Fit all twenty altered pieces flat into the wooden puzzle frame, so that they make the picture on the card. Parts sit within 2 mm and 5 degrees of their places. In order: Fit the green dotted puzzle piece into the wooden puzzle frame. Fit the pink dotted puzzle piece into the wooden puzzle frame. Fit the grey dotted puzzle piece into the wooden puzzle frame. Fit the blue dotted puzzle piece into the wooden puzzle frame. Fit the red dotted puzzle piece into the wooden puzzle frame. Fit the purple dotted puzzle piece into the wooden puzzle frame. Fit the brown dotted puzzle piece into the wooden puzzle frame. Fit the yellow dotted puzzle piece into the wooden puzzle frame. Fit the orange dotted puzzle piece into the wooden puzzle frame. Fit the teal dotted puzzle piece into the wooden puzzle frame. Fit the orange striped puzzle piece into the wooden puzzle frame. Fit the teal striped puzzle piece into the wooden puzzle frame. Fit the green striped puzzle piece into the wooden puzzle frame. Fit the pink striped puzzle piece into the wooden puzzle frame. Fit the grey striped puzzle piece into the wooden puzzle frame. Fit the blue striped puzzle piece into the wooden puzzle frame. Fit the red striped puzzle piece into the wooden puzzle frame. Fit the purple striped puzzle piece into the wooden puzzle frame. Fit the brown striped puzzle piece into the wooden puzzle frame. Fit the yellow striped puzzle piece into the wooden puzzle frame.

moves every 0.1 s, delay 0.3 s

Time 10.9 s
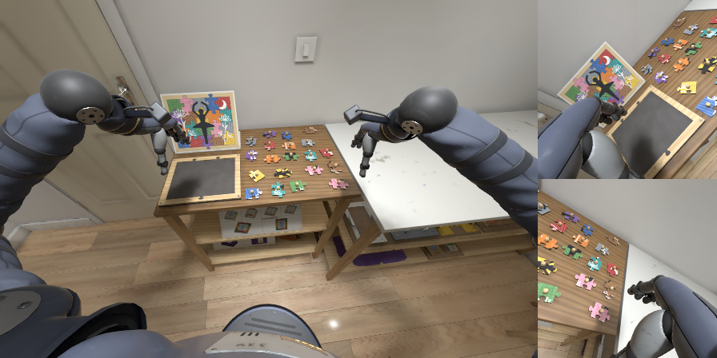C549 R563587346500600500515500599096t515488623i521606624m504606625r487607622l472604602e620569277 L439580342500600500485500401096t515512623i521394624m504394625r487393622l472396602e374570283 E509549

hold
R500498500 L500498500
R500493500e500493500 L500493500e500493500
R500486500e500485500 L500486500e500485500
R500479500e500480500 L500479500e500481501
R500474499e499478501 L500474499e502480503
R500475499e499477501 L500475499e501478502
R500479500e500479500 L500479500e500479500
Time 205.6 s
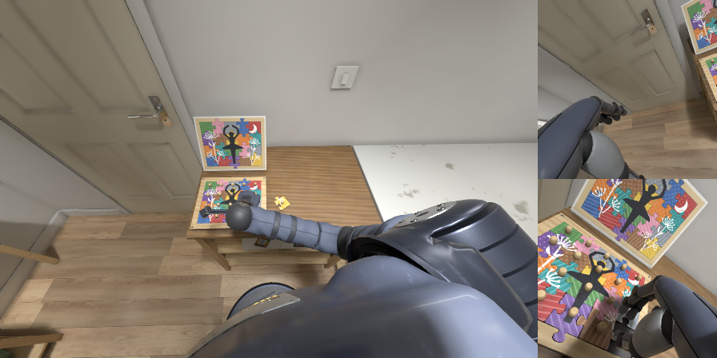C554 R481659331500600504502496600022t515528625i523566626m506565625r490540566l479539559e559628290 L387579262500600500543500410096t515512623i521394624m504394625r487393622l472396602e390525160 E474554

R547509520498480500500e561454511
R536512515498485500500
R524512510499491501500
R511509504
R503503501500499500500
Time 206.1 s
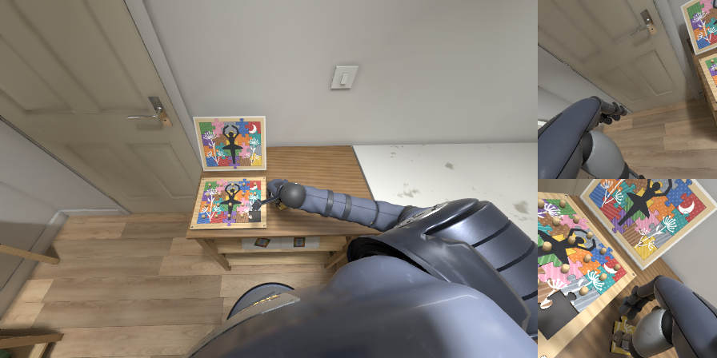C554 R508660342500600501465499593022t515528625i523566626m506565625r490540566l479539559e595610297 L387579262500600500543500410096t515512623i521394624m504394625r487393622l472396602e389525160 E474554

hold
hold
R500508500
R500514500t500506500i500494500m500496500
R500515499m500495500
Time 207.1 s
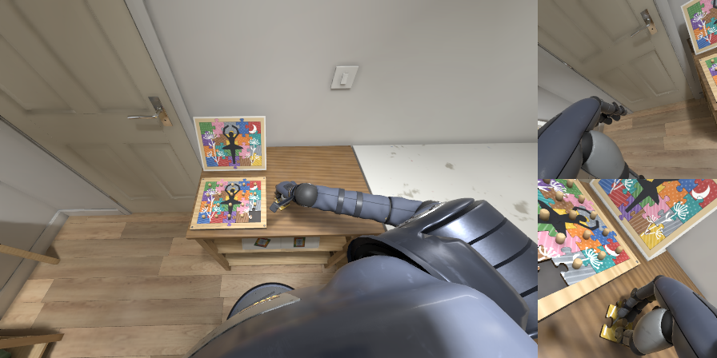C554 R514669344500600500457500590011t515534625i523560626m506560625r490540566l479539559e600606296 L387579262500600500543500410096t515512623i521394624m504394625r487393622l472396602e389525160 E474554

Rr500500499l500500499
R500499500
R500494500t501503499
R500488500
R500480500
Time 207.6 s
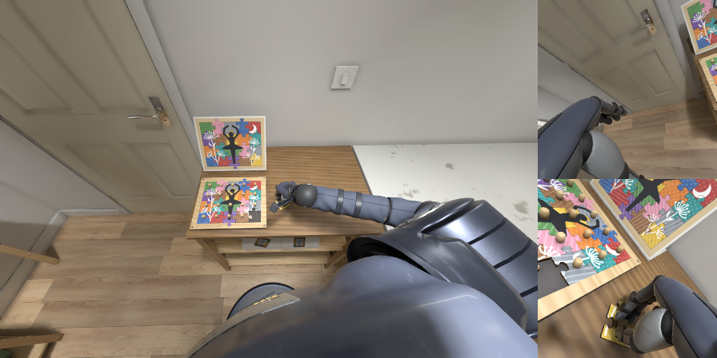C554 R514670344500600500457500590007t515535625i524555626m506558626r490540565l478539559e600606296 L387579262500600500543500410096t515512623i521394624m504394625r487393622l472396602e389525160 E474554

R501477500
R500484499
hold
hold
hold
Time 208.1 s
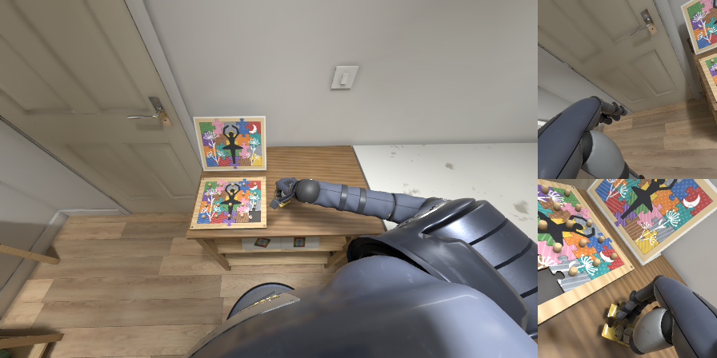C554 R514662345500600500457500590007t515535625i524555626m506558625r490540565l478539558e602603297 L387579262500600500543500410096t515512623i521394624m504394625r487393622l472396602e389525160 E474554

R493496497500504500500
R484492491500509500500
R469492483501517500500e463535494
R458495476501523500500e444546489
R452499473501526501500e431547484
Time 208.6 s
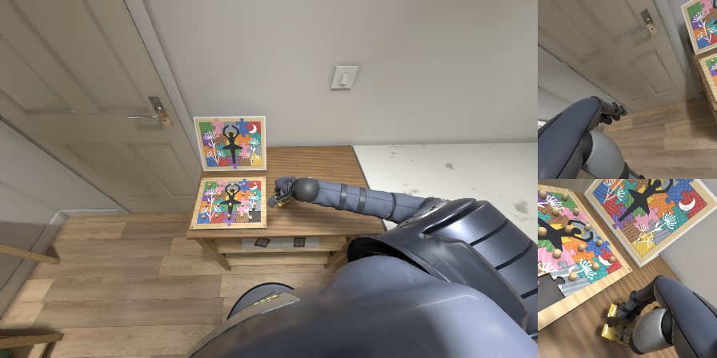C554 R512660343500600500461500592007t515535624i524555626m506558625r490540565l478539558e600604297 L387579262500600500543500410096t515512623i521394624m504394625r487393622l472396602e389525160 E474554

R453502474501526501500e430538481
R464508479500520500500e444525483
R477512486500512500500e465514487
R489514493501506500500e484507492
R497513498
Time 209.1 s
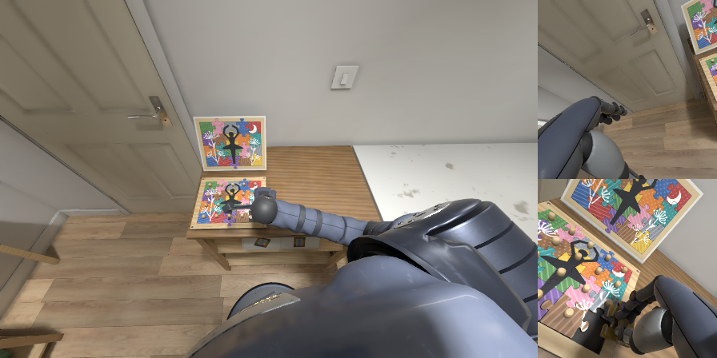C554 R490659331498600502502498600007t515535624i524555626m506558625r490540565l478539558e572625291 L387579262500600500543500410096t515512623i521394624m504394625r487393622l472396602e389525160 E474554

R500510500
R500507500
hold
R500501500
hold
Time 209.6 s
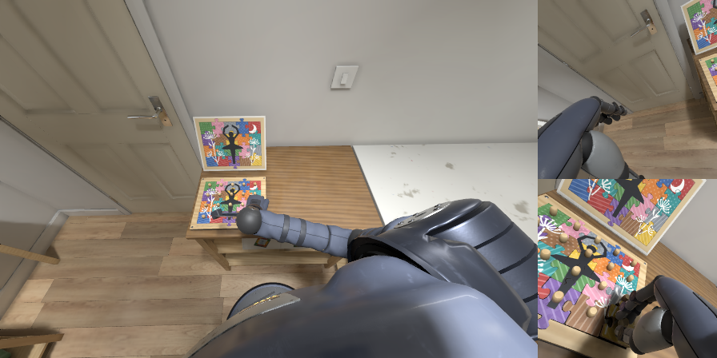C554 R485665329499600503510498599007t515535624i524555626m506558625r490540565l478539558e562629287 L387579262500600500543500410096t515512623i521394624m504394625r487393622l472396602e389525160 E474554

hold
R501501500
R501503500500499501500
R500504500
R500504500500500500500
R500504500
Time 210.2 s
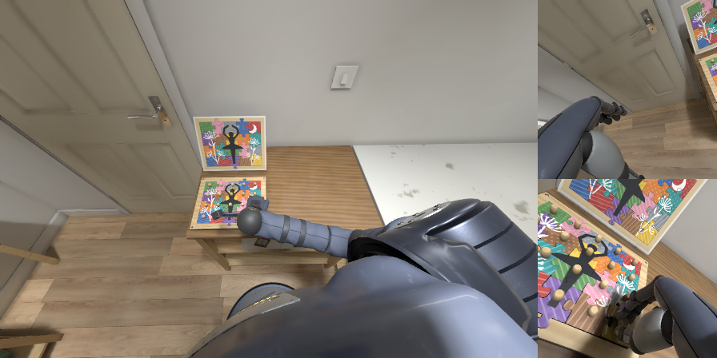C554 R486666329498600503510498599007t515535624i524555626m506558625r490540565l478539558e563629286 L387579262500600500543500410096t515512623i521394624m504394625r487393622l472396602e389525160 E474554

R500504500
hold
hold
R500500500t500501500
R500499500i500499500m500499500
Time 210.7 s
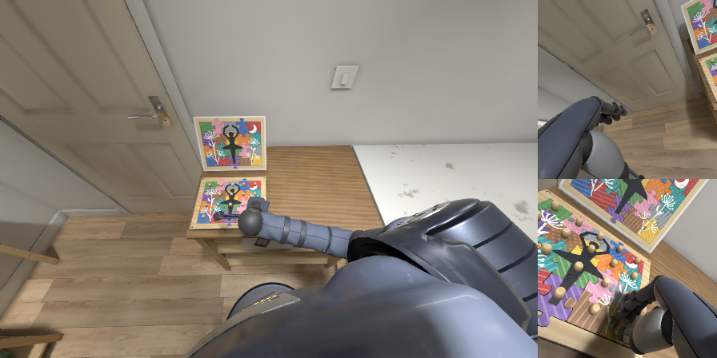C554 R486668329498600503510498600006t515535624i524555626m506558625r490540565l478539558e564629286 L387579262500600500543500410096t515512623i521394624m504394625r487393622l472396602e389525160 E474554

Rt500499500i500501500m500501500
Rt500498500i500502500m500502500
Rt500497500i500504500m500504500
R500498500t500495500i500505500m500505500
R500490500t500495500i500509500m500505500r500500501l500500501
R501481501t500498500i500505500m500501500
R506479504500496500500t500492500i500510500m500508500
